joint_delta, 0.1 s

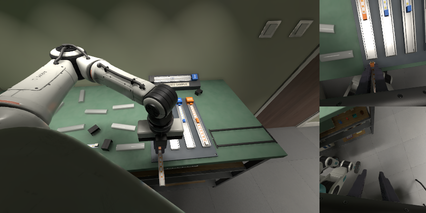R joints 113 102 -96 135 -82 104 30, 259 -400 152, 0 0 -100, 8 -100 0, 38. L joints 88 41 -95 134 85 -87 127, 301 133 66, 0 1 -100, 56 -83 -1, 11. Torso joints 389. Base. Head 30 46. Camera 140 40 499, 60 35 -72, 50 -87 0

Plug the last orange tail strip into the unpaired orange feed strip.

R500501499500500499499500 L480497487502471512515489
